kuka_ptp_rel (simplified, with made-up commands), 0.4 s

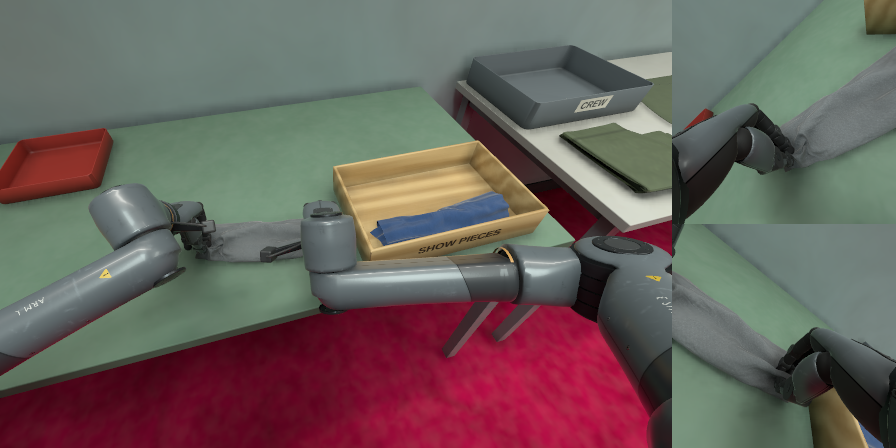R joints 57 37 -80 115 12 -82 91, 529 40 34, 19 2 -98, 98 9 19, 1, tips 18 39 121, 24 56 124, 6 57 123, -13 53 121. L joints 8 67 -27 131 29 -73 63, 511 267 40, -1 -1 -100, -99 -15 1, 0, tips 16 -39 125, 24 -52 125, 6 -52 125, -13 -47 121. Torso joints 583. Base. Head 0 49. Camera 128 0 536, 66 0 -75, 0 -100 0

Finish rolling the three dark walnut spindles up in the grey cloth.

R: PTP_REL {A1 -0.26, A2 0.23, A3 -0.09, A4 0.57, A5 -0.28, A6 -0.27, A7 0.13}
R: GRIP(0.0)
R: SET_ring({ring_x 0.3, ring_y -1.8, ring_z 0.0})
